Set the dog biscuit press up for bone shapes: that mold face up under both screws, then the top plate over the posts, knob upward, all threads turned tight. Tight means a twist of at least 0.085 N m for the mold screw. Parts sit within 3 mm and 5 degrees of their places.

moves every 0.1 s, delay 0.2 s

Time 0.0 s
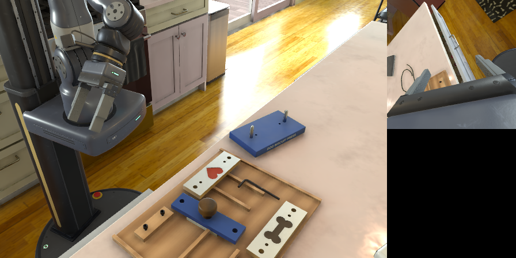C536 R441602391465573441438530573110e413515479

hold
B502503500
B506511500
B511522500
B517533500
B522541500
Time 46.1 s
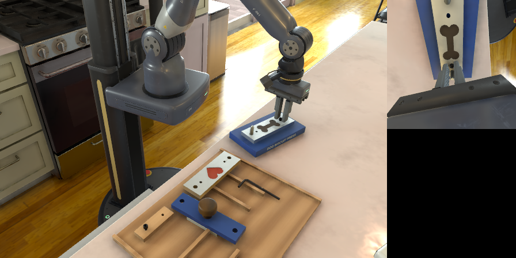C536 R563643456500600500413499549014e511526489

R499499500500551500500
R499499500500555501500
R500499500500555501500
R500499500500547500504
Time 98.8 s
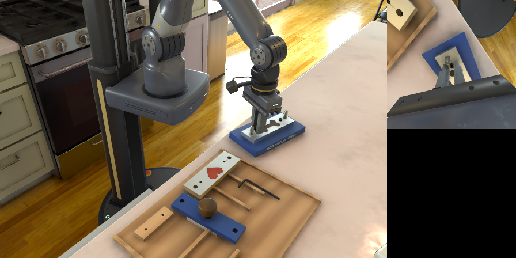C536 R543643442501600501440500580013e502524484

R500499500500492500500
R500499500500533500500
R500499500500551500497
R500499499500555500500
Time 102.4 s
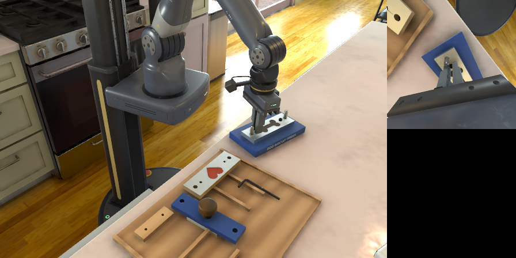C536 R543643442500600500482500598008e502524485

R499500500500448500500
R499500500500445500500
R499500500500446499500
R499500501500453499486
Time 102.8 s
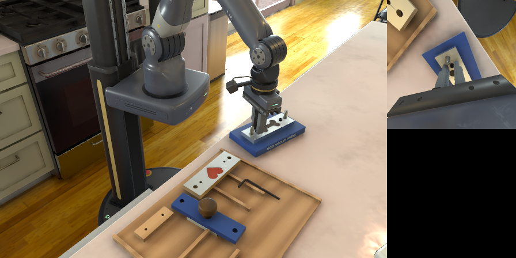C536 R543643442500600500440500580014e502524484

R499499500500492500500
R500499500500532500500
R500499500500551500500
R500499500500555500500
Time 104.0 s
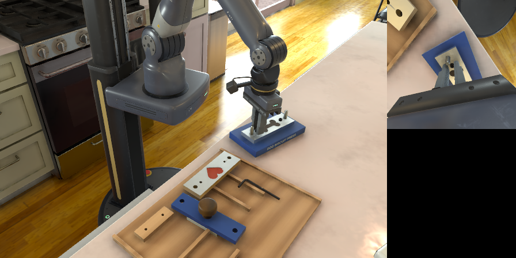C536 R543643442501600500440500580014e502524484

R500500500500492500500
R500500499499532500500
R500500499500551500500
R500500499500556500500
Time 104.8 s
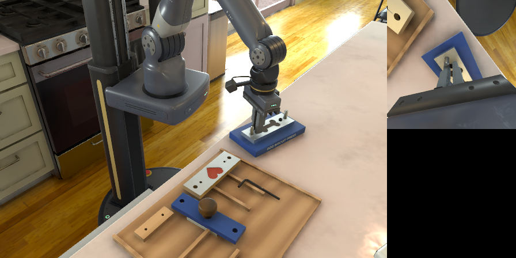C536 R543643442501600500481500598009e502524484

R500500501500449500500
R500499500500446499500
R499499500500445499500
R499500500499453499486
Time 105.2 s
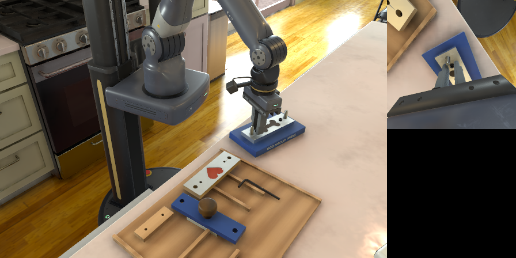C536 R543643442500600501440500580014e502524484

R499500501499491500500
R500500500500533500500
R500500500500551500500
R500500500500555500500
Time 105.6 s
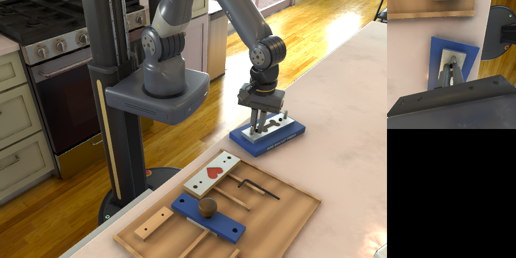C536 R543643442500600500416500554009e502524484

R500500500500555500500
R501500499501546500510
R501500499501508500505
R501500499500467500500
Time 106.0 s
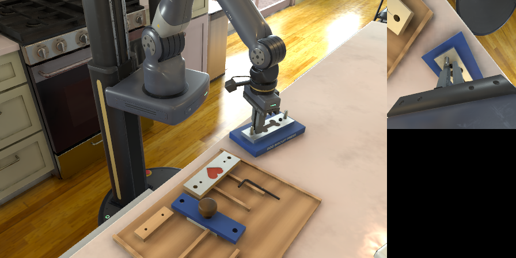C536 R543643442501600500482500598009e502524484

R499500501500449500500
R499499501500446499500
R499499500500446499500
R499500500499453499486
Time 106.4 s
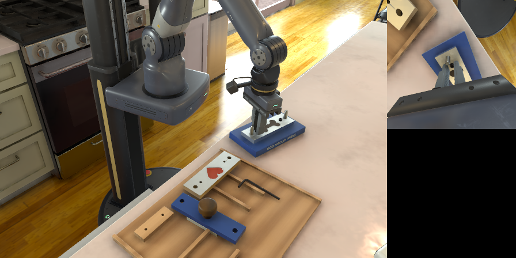C536 R543643442500600501440500580014e502524484

R499500500499490500500
R500500499500532500500
R500500499500551500500
R500500499500555501500
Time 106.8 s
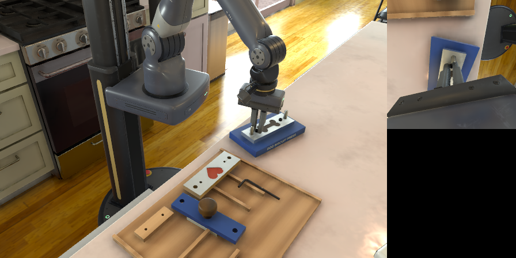C536 R543643442500600500416500554009e502524484

R500500499500555501500
R500500499500551500500
R500499499500534500500
hold
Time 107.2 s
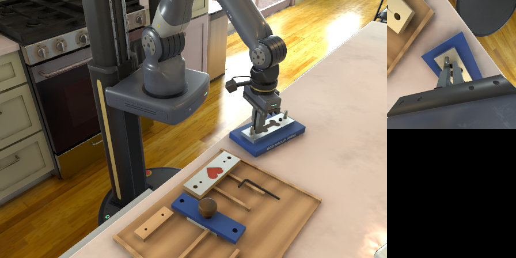C536 R543643442500600500481500598009e502524484

hold
hold
R500500499500478499510
R500500499500454499505
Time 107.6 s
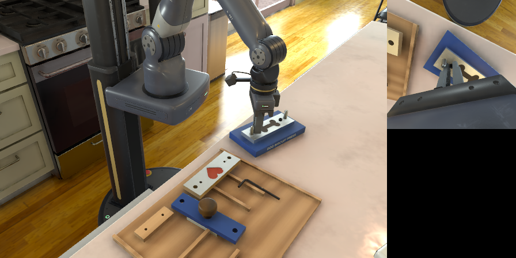C536 R543643442500600500500500600009e502524484

R500500499500446500500
R500499500500446500500
R500499501500445499500
R499500501500453499486
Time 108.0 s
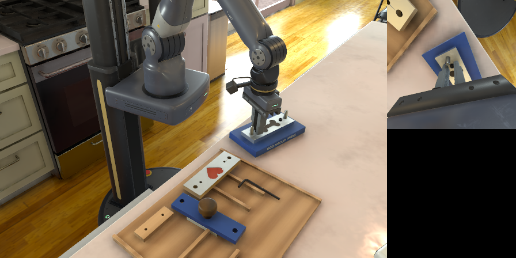C536 R543643441500600500440500580014e502524484

R499500500500492500500
R500500499500532500500
R500500499499552500500
R500500499500556501500
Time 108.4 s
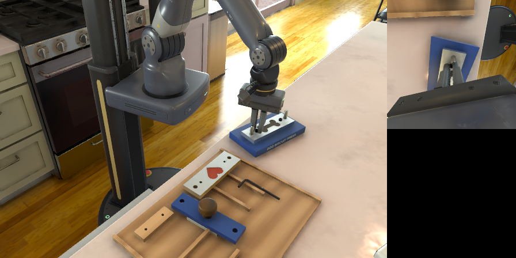C536 R543643442500600501416500554009e502524484

R500500499500556501500
R500500499500548500510
R500500499500510500505
R500500499500468500500
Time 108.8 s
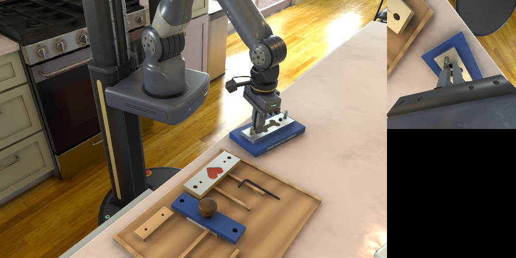C536 R543643442500600500481500598009e502524484

R500500499500449499500
R500500499500444499500
R499500500499444499500
R499499500499452499486
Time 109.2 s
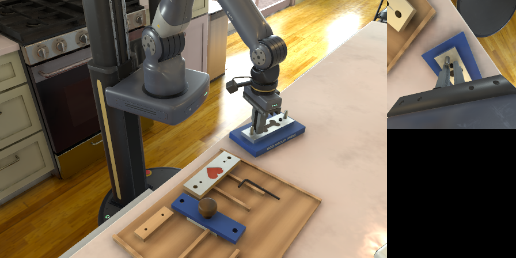C536 R543643442500600501440500580014e502524484

R499499500500491500500
R500499499500532500500
R500499499500551500500
R500499499500555501500
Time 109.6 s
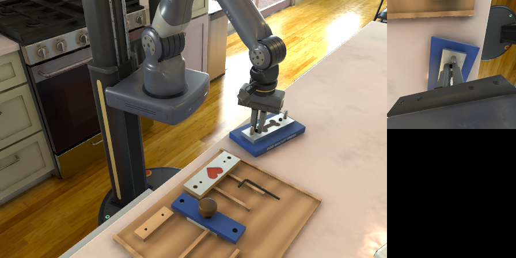C536 R543643442500600501416500554008e502524484

R500499499500557501500
R501499499500549500510
R501499499500509500506
R500500500500472500500
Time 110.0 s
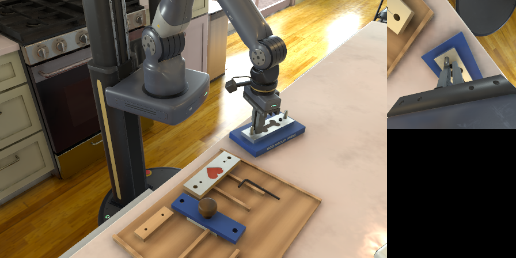C536 R543643442500600501480499598008e502524484

R499500500500465499500
R499500500500474499500
R499500500500481500500
R499500501499482500500
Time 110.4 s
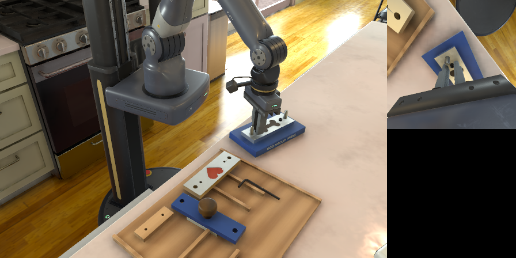C536 R543643441501600501453500588014e502524484

R499499501499482500500
R500499500500479500500
R500499500500467500500
R499500500500461499486
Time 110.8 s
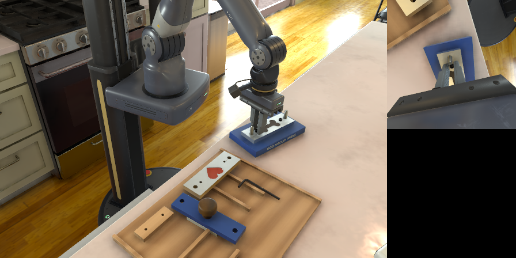C536 R543643442500600500430500571014e502524484

R499500500500493499500
R500500500500533500500
R500499500500551501500
R500500500500498500500
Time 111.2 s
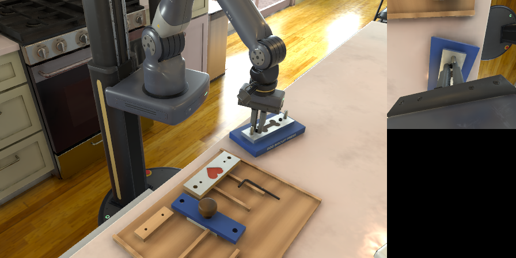C536 R543643442501600500416500554008e502524484

hold
hold
hold
hold
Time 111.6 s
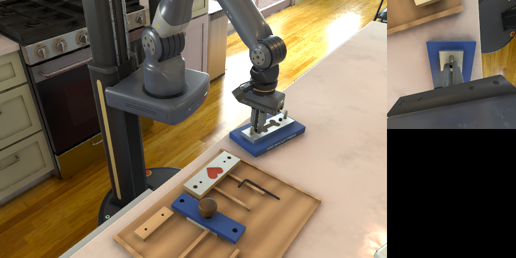C536 R543643442500600500420500560008e502524484

R499500499500519500500
R499500499500536500500
R500500500499527501500
R500500500500510501500
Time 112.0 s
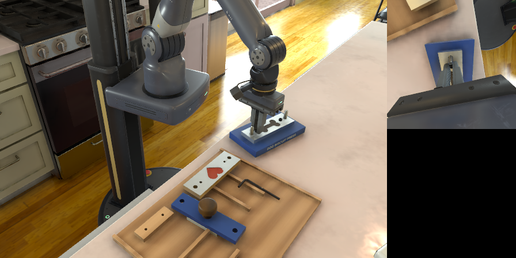C536 R543643442501600500439500579009e502524484

R500500500500502500500
hold
hold
R500500500500519500500
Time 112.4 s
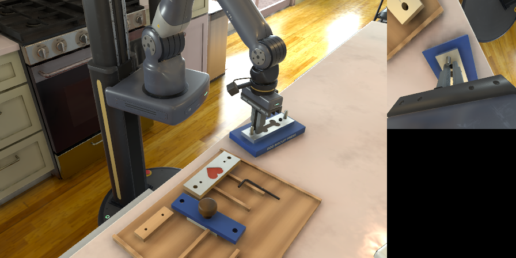C536 R543643442500600500446500584009e502524484

R500500500500535500500
R500500500500525500500
R500500500500510500500
hold
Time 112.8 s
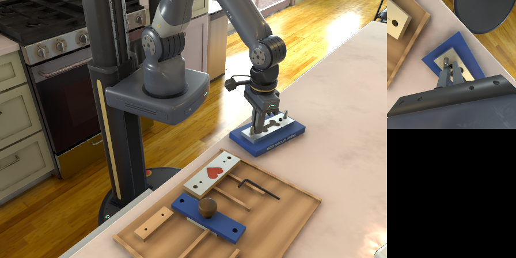C536 R543643442500600500476500597008e502524485

hold
R500500500500509500500
R500500500500516500500
R500500499500512500500
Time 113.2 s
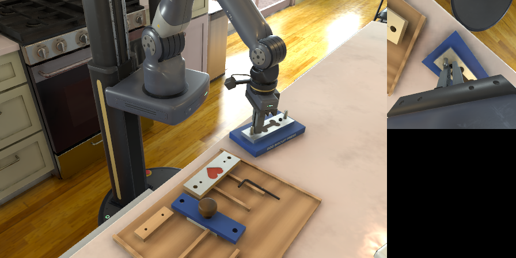C536 R543643442500600500484500599008e502524485

hold
hold
R500500499500479499510
R500500499500457499507
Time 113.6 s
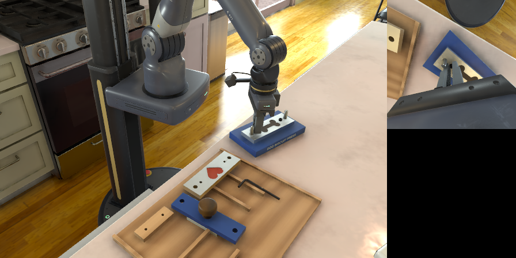C536 R543643442500600500494500600008e502524484

R500500499500448500500
R499500500500447500500
R499500501500447499500
R499499500500454499485
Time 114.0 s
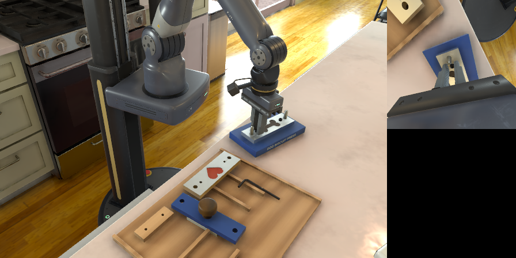C536 R543643441500600500430500571015e502524484

R500499500499483500500
R500499500499514500500
R500500500500529500500
R500500500500530500500
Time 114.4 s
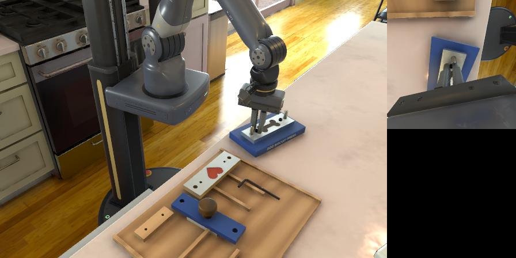C536 R543643442500600500413500550008e502524484

R500500500500518500500
R500500500500507500500
hold
hold
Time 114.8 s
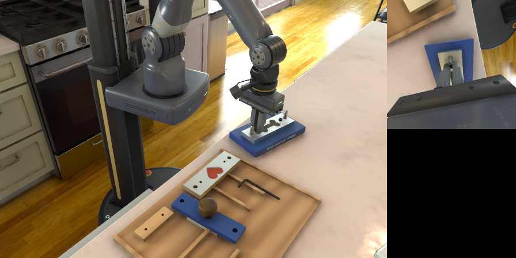C536 R543643442500600500430500572009e502524484

R500500499500500500510
R500500499500500500507
R500500500
hold
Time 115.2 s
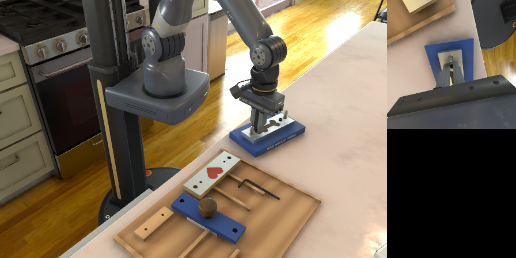C536 R543643441500600500430500572016e502524484

R499499501
R499495500
R499488500
R498477499499500501500
R496470494497500502540
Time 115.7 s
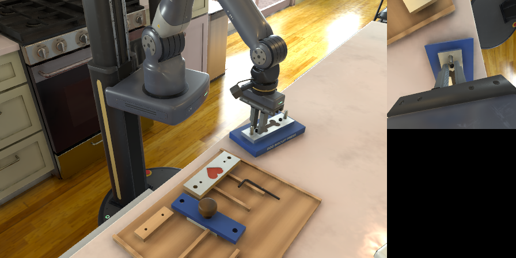C536 R543642442500600500431500572016e501523486

R489473479495500505540
R480481463492501509540
R475490453491501510539
R473496449490500510500
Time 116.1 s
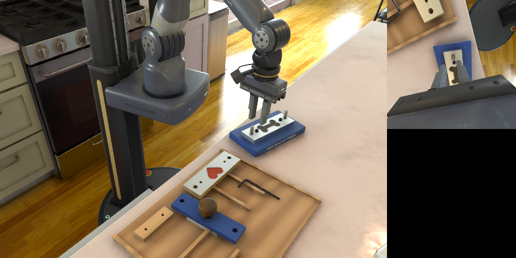C536 R540631435494600494431500572035e497522488

R473500449490500511500
R472499447489501511500
R472499447489501511500
R472499448489500511500
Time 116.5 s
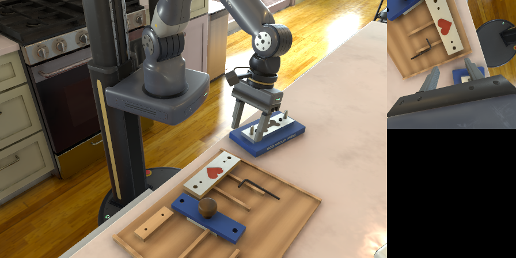C536 R528629413478596480431500573070e499525479

R472499448489500511500
R473498448490500510500
R473498448490500511500
R474500452490500511500
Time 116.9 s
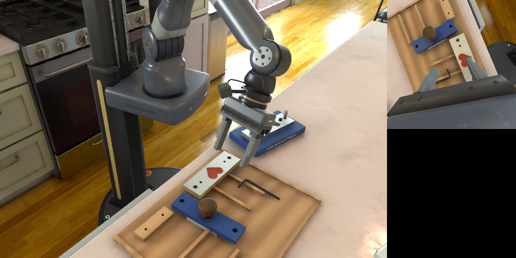C536 R515628390463587466432500574070e500531469

R478505459490500509500
R483510468492500507500
R491512482495500505500
R496511494497500503500
